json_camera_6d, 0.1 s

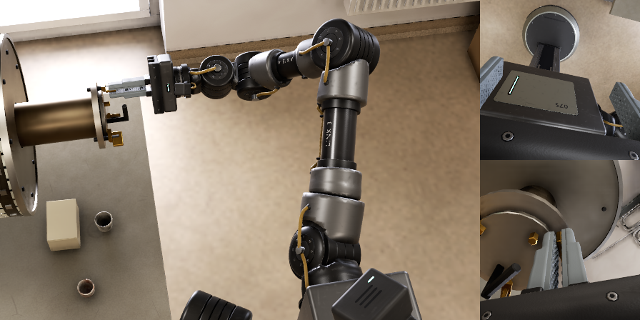R -253 -142 1617, -98 13 -12, -6 -87 -49, 6. L -38 299 1098, -4 50 86, -18 -85 49, 110. Camera 2668, 4 -50 -86
{"right": {"position": [-0.253, -0.142, 1.617], "rotation": [0.172, 0.472, -0.864, -0.056, -0.871, -0.487], "gripper": 0.006}, "left": {"position": [-0.038, 0.299, 1.098], "rotation": [-0.983, 0.134, -0.122, -0.177, -0.853, 0.491], "gripper": 0.110}}

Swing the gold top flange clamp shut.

{"right": {"position": [-0.253, -0.145, 1.616], "rotation": [0.160, 0.307, -0.938, -0.085, -0.942, -0.323], "gripper": 0.000}, "left": {"position": [-0.038, 0.299, 1.097], "rotation": [-0.983, 0.134, -0.122, -0.177, -0.853, 0.490], "gripper": 0.110}}
